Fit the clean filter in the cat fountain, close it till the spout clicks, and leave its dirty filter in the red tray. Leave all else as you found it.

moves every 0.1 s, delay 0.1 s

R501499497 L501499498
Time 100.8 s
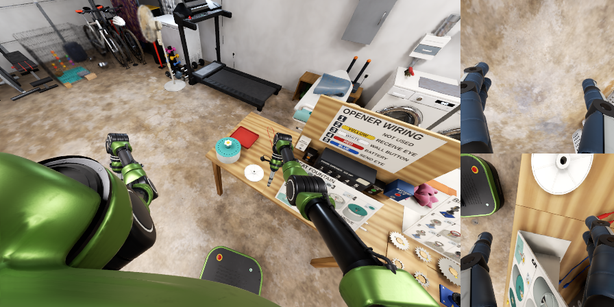C553 R564706364500600500531500595126t500425646i512574647m488574647e564621298 L359698356500600500469500405126t500575645i512426647m488426647e417638304

B502502499
B506507495
R500498499 L500499500 B512515491
B519523486
B525530482
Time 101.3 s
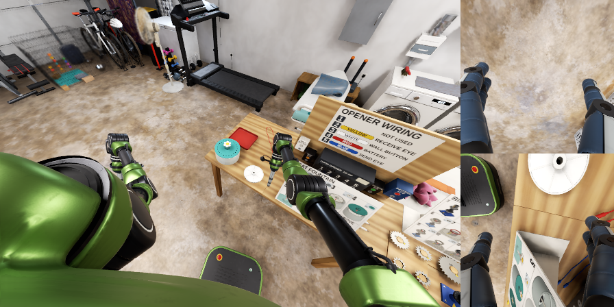C553 R563705365500600500531500595126t500425646i512574647m488574647e563620300 L359698358500600500469500405126t500575645i512426647m488426647e417638304

B530535478
B535540475
B539545471
B541548469
B543550468
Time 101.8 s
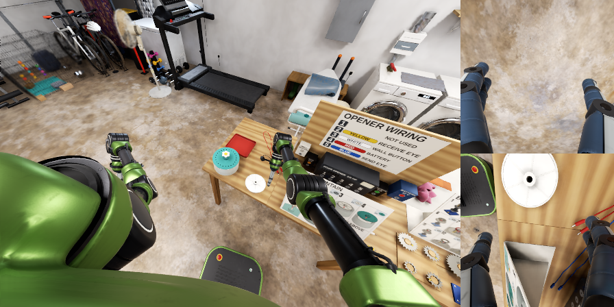C553 R564705364500600500531500595126t500425646i512574647m488574647e565620297 L359698357500600500469500405126t500575645i512426647m488426647e418638301

B545552467
B546553466
L501499499 B545552467
B543550469
B540547470
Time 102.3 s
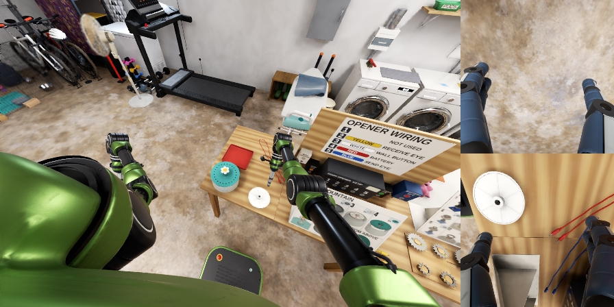C553 R564706363500600500531500595126t500425646i512574647m488574647e565621298 L360698356500600500469500405126t500575645i512426647m488426647e418638304

B537543472
B533538476
B528533480
R501498496 B522526483
B516519487
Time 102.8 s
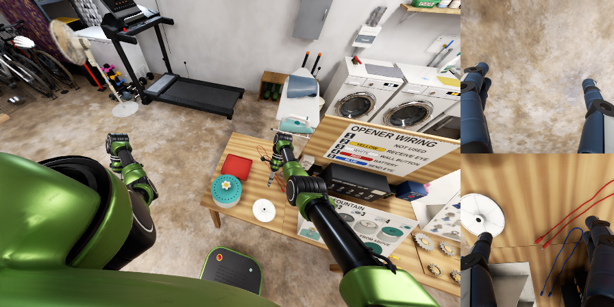C553 R564706363500600500531500595126t500425646i512574647m488574647e565621297 L360698355500600499469500405126t500575645i512426647m488426647e418638302

B510512492
B505506497
hold
hold
hold
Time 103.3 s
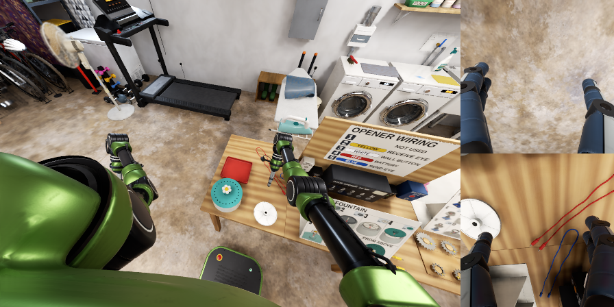C553 R564705363500600500531500595126t500425646i512574647m488574647e564621298 L360698356500600500469500405126t500575645i512426647m488426647e418639304

hold
hold
hold
hold
hold
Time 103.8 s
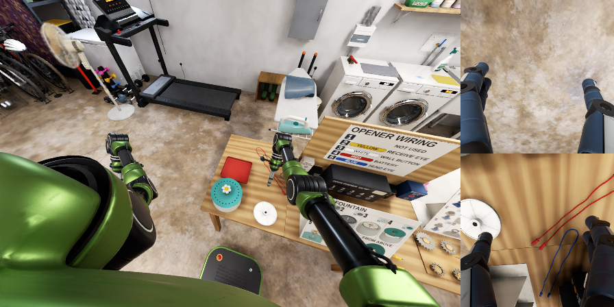C553 R564705364500600500531500595126t500425646i512574647m488574647e564621298 L359698356500600500469500405126t500575645i512426647m488426647e418638304

hold
R495500497500503500500t500508500i500492500m500492500 L504506498503496501500t500491500i500509500m500509500
R489502496500507500500t500512500i500488500m500488500 L507514499505492501500t500488500i500512500m500512500
R482504496500510501500t500511500i500489500m500489500 L512523499508487502500t500489500i500511500m500511500
R479505495501512501500t500510499i500490499m500490499 L515527500510483502500t500489500i500511500m500511500
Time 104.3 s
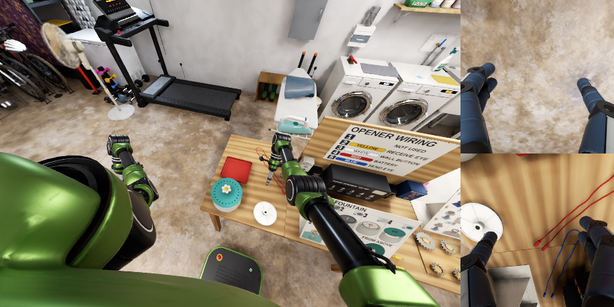C553 R560706363500600499537500593110t500436646i512562647m488562647e563622298 L361702357499600505477504403110t500564646i512437647m488437647e419640302

R477505495501514501500t500511500i500489500m500489500 L518528500511481502500t500489500i500511500m500511500
R476505494500516500500t500511500i500489500m500489500 L519526500511480502500t500489500i500511500m500511500
R475503494500516500500t500512500i500488500m500488500 L519524500511479502500t500489500i500511500m500511500
R474503495499516500500t500502500i500500499m500500499 L520522500510478502500t500489500i500511500m500511500
R475501495499516500500t500506500i500495500m500495500 L520520500509478501500t500489500i500511500m500511500
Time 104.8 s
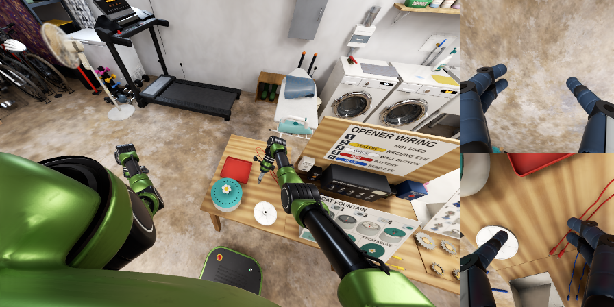C553 R550709362500600500557500582080t500451646i512548647m488548647e559627294 L369714358491598519507519402077t500548646i512454647m488454647e424646296

R475500495499517499500t500503500 L521517501509478501500t500489500i500511500m500511500
R476499495499517499500t500504500i500495500m500495500 L522514501509478501500t500489500i500511500m500511500
R476498495499516499500t500503500 L523512500508478500500t500494499i500505499m500505499
R476497495499516499500t500513499i500490500m500490500 L524510500507478499500i500503500m500503500
R476496495499516498500t500503500i500497500m500497500 L524508501507478499500t500494499i500505499m500505499
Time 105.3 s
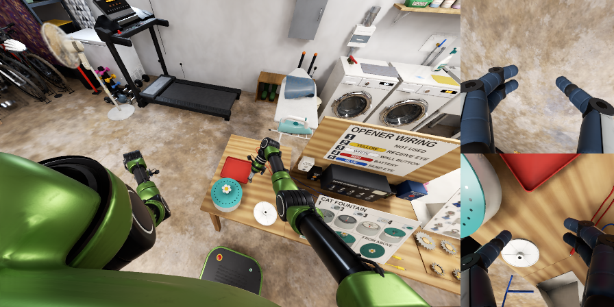C553 R539709361502600497576500565069t500457646i512543647m488543647e555632289 L378721359483595526538531413052t500535645i512466646m488466646e431651289

R477496495499517498500t500499500i500501500m500501500 L525507501506478499500t500486497i500510498m500510498
R477494495499516498500i500503500m500503500 L526504501506477498500t500497500i500502500m500502500
R477493495499516498500 L527502501505477498500t500504501i500498501m500498501
R477492496499516498500 L527500500505477497500
R477492496499516498500 L528497500504477497500
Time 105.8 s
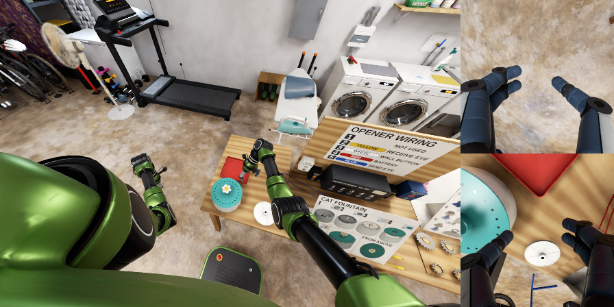C553 R528706359505600494589498545069t500457646i512543647m488543647e551636285 L389723360475593526566536434046t500532645i512469647m488469647e437654284

R478492496499517498500 L529496500503477496500
R477491495500516498500 L531493500503478496500
R478490496500516498500 L533491501503478495500
R478490495500516498500 L534488500502477495500
R478490495501517498500 L534486500502477494500
